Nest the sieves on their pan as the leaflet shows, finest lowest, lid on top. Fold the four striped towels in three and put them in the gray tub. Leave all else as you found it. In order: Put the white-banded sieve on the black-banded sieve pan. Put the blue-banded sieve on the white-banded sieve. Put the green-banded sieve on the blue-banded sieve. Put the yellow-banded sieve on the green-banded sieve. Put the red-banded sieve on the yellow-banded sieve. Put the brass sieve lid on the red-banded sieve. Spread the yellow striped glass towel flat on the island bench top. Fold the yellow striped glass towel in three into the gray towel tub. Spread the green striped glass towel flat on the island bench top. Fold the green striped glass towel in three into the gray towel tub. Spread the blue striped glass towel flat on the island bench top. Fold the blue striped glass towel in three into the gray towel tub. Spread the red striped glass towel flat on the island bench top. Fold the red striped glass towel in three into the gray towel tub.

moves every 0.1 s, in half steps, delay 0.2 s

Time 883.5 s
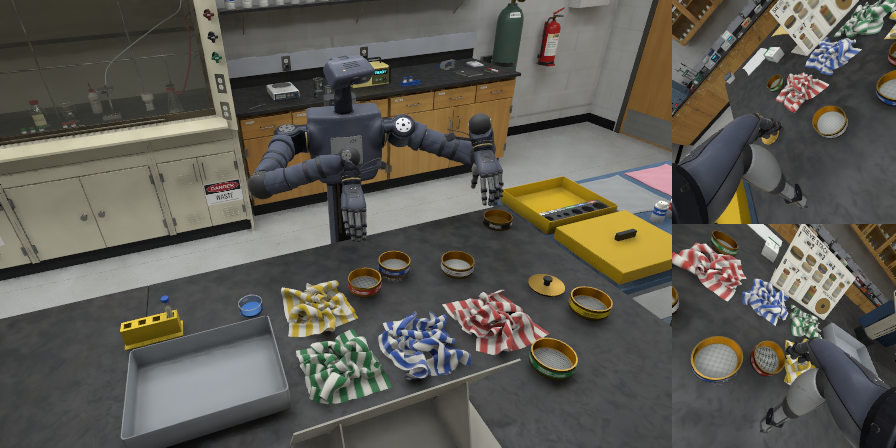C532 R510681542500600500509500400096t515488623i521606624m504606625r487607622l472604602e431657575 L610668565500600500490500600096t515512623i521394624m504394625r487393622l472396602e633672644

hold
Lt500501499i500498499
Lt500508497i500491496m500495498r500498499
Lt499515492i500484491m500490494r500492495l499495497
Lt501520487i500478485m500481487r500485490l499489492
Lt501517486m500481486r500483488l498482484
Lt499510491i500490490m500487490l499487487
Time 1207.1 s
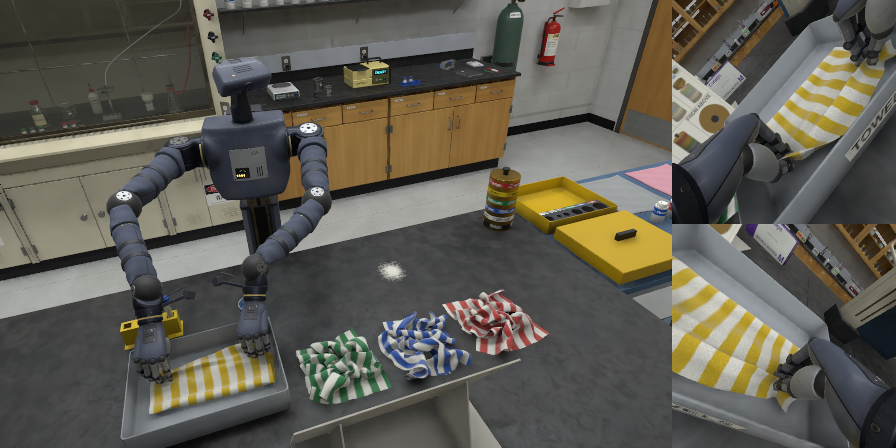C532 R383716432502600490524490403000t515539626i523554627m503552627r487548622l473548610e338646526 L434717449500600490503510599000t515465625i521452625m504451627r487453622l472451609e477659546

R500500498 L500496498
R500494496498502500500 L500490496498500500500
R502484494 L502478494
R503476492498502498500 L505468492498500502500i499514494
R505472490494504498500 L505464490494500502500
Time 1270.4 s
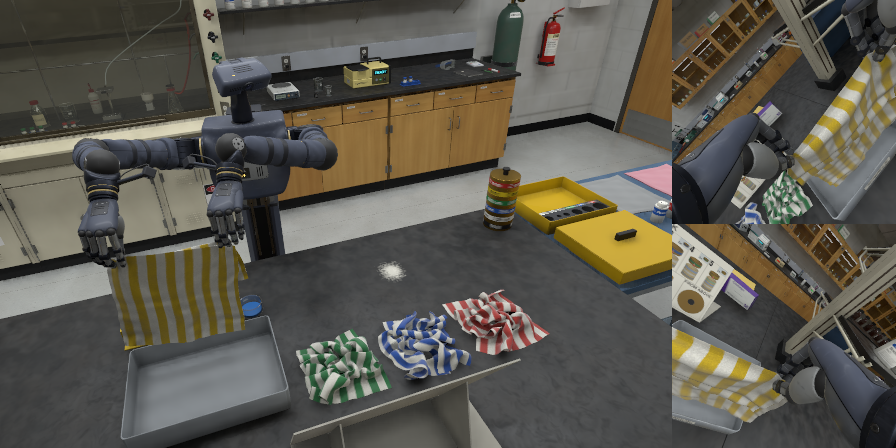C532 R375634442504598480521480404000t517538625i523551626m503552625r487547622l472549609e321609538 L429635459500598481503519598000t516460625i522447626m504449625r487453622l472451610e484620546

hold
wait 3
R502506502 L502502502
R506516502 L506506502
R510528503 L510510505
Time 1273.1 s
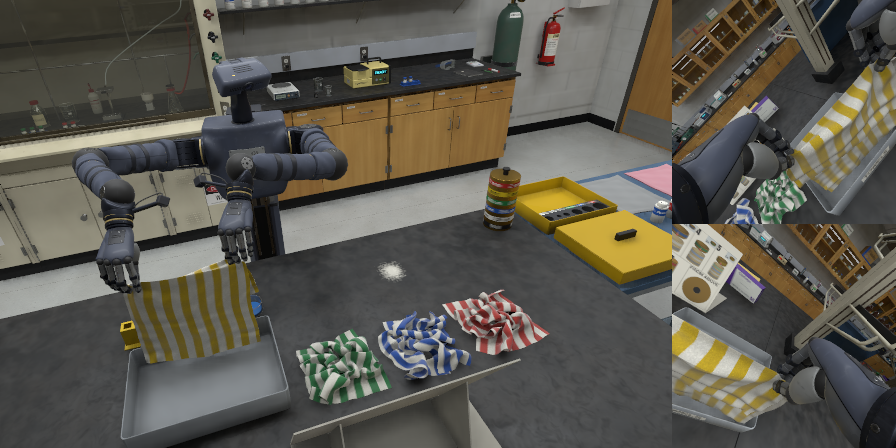C532 R377653442504598480521480404000t517538625i523551626m503552625r487547622l472549609e318615537 L432648461499598481503519598000t516460625i522447626m504449625r487453622l472451610e491628546

hold
hold
hold
hold
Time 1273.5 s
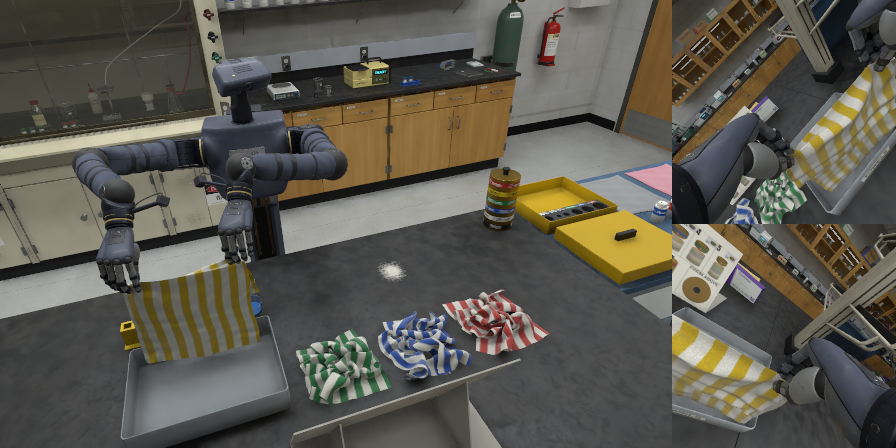C532 R377653442504598480521480404000t517538625i523551626m503552625r487547622l472549609e318615537 L432648461499598481503519598000t516460625i522447626m504449625r487453622l472451610e491628546

hold
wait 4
R502506498 L500506498
R502514494502500498500 L500512496498500500500
R503524490500500498500 L501524492
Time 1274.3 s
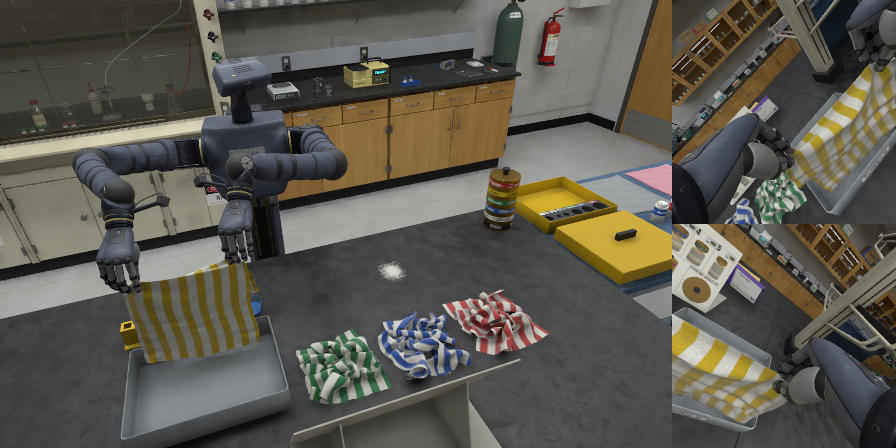C532 R377653442504598480521480404000t517538625i523551626m503552625r487547622l472549609e318615537 L432648460499598481503520598000t516460625i522447626m504449625r487453622l472451610e491628546

R505532484496500498500 L503534488496500500500
R507538480494500498500 L505538482492500499500
R508536475492500497500 L510536477490500499500e510518503
R510528471490500497500 L512530471490500499500
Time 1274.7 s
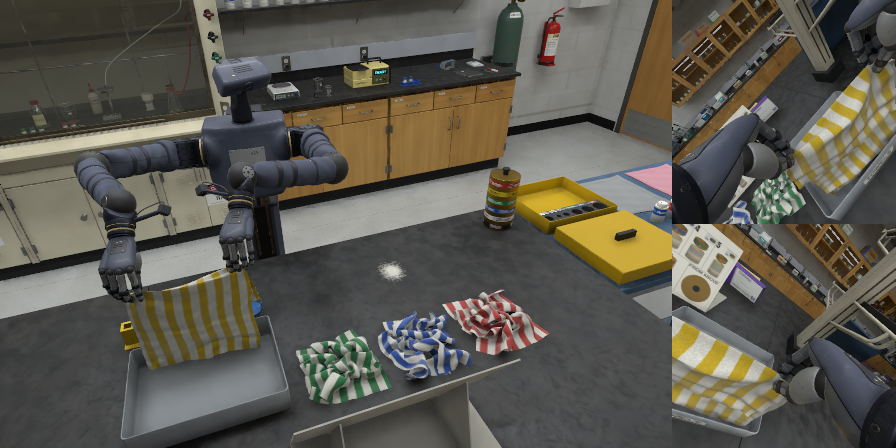C532 R378659440505598479521479405000t517538625i523551626m503552625r487547622l472549609e319618536 L432654458499598478503522597000t516460625i522447626m504449625r487453622l472451610e492631546

R512522467488500497500 L515524465488500501500
R513522465486500499500 L513522463488500501500
R513522465486500499500 L515522463488500501500
R512524467488500497500 L513524465488500501500
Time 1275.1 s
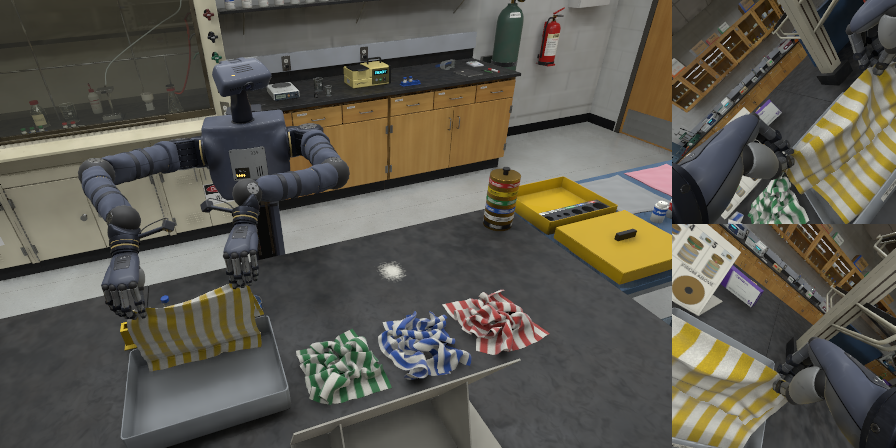C532 R381665432507596472520471407000t517538625i523551626m503552625r487547622l472549609e322622533 L435661451499595470503530595000t516460625i522447626m504449625r487453622l472451610e492636546

R512524467488500497500 L512526467488500499500
R510528471488500497500 L510530469488500499500
R510534475488500497500 L508536473488500501500
R508534475488500497500 L508536475488500501500
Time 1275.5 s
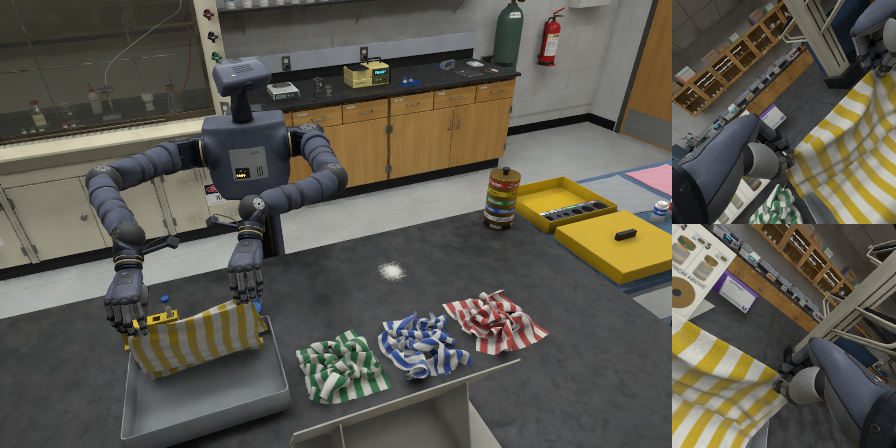C532 R383670424508593463520462410000t517538625i523551626m503552625r487547622l472549609e327627530 L437666443499593462503538592000t516460625i522447626m504449625r487453622l472451610e491640545

R510534475488500497500 L510536475488500501500
R510536475488500497500 L510536475488500501500
R510536475488500497500 L510538475488500499500
R508534475490502497500 L510538475488500499500e486522499
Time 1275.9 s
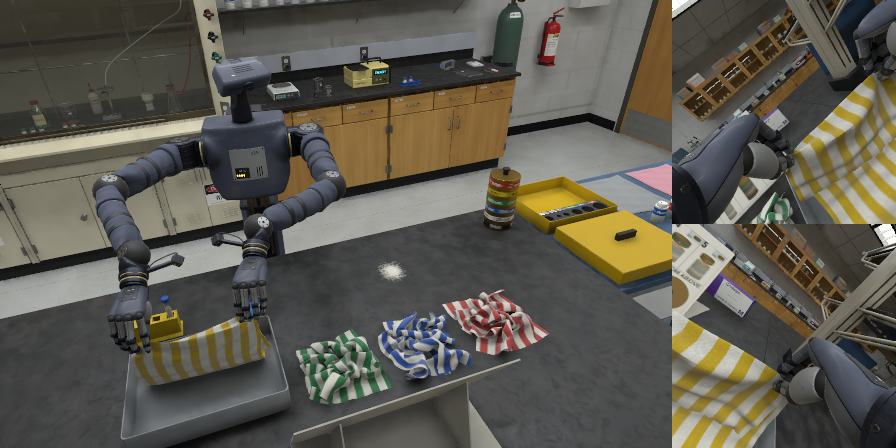C532 R385677419510590457519455413000t517538625i523551626m503552625r487547622l472549609e331633528 L439673437498589455503545589000t516460625i522447626m504449625r487453622l472451610e489646545

R508536475490500497500 L510536475488500501500e484520497
R510536475488500497500 L510536475488500501500
R510536475488500497500 L508536475488500501500
R508534477488500497500 L508536475490500501500
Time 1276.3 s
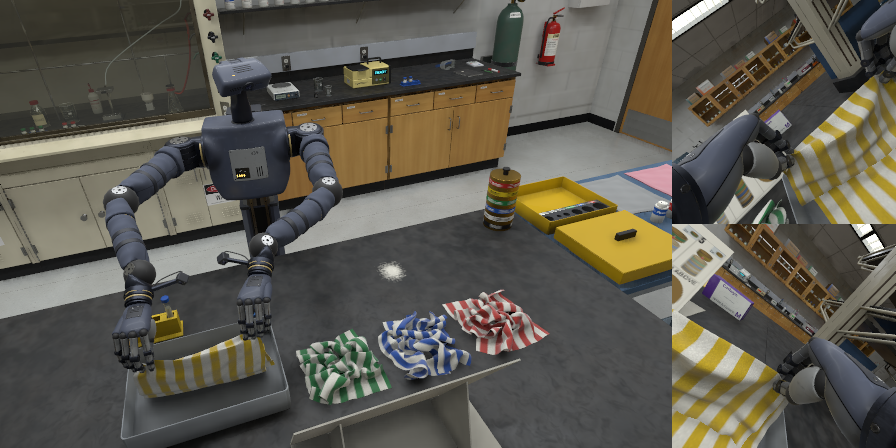C532 R387686412512585449518448417000t517538625i523551626m503552625r487547622l472549609e337642526 L442683430498585447503553584000t516460625i522447626m504449625r487453622l472451610e486651545

R508532479490502497500 L510532477490500499500
R505524484492502499500 L507524484492500499500
R505514490494500500500 L503514490
R502506496 L502506496498498500500
